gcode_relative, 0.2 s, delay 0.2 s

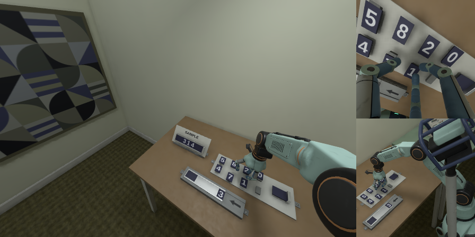R 544 184 63, -1 3 -100, 7 -100 -3, 36, tips 0 -44 147, 15 9 147, -15 9 147. Base. Camera 46 264 676, 64 50 -59, 61 -79 0

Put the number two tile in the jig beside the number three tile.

G91 G1 X12.9 Y-4.1 Z-5.1 A0.0 B0.0 C0.0 S36.0
